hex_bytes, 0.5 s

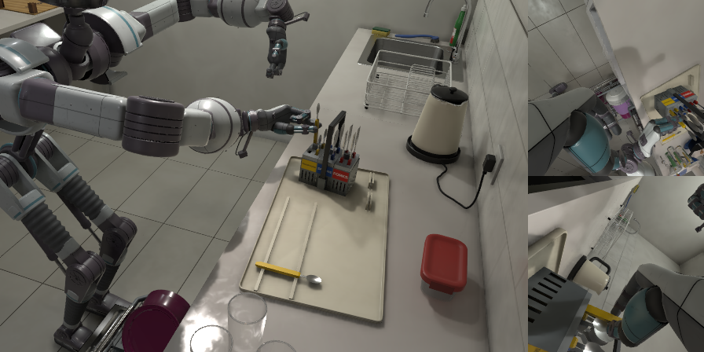R 191 642 1235, 90 -7 -43, 43 -10 90, 1, tips 22 42 153, 25 71 155, 9 56 80. L 73 559 1511, -17 0 -99, -1 -100 1, 29, tips 22 -34 153, 30 -82 155, 6 -83 154. Base. Camera 1699, 4 56 83, 100 -7 0

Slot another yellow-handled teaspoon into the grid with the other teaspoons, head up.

9047D580C80682E81DFFC800800800800800800800800800800800800800800800C22800800800800800800800800800800800800
